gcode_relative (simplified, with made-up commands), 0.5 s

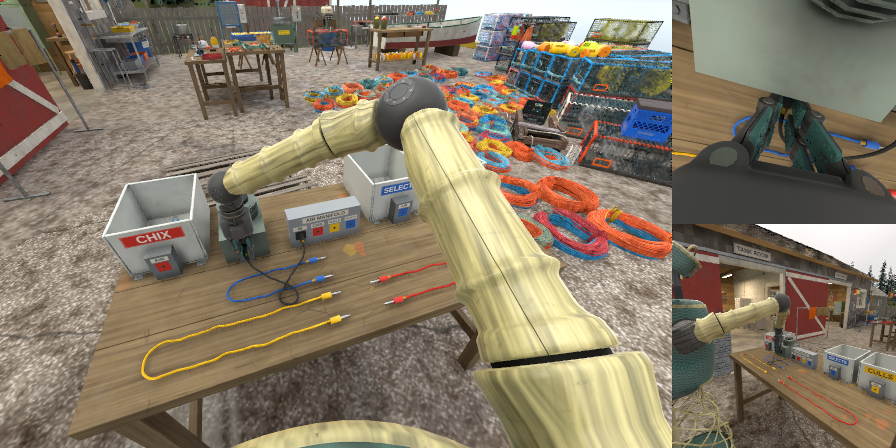R 761 143 884, -3 -1 -100, 13 -99 1, 14. Base. Head -11 40. Camera 130 -17 1491, 75 -15 -64, -19 -98 0

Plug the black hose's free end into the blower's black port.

G91 G1 X-1.9 Y0.3 Z-0.9 A0.0 B0.0 C0.0 S0.0
